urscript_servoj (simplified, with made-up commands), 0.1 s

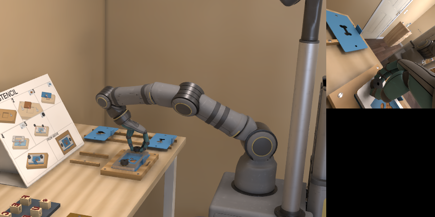R joints -18 56 -42 59 14 108 147, 486 -66 894, 0 -1 -100, -97 -25 0, 19, tips 13 22 104, 21 54 105, 6 54 105. Torso joints 478. Base. Camera -50 1587 1549, 25 -93 -28, -96 -27 4
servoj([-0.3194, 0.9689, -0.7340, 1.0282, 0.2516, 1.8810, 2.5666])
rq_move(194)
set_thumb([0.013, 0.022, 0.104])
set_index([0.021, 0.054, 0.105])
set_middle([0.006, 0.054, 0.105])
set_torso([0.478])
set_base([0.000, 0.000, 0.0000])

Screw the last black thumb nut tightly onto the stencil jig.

servoj([-0.2660, 0.9975, -0.7328, 0.9711, 0.3393, 1.9435, 2.6978])
rq_move(241)
set_thumb([0.016, 0.048, 0.094])
set_index([0.019, 0.042, 0.101])
set_middle([0.005, 0.040, 0.100])
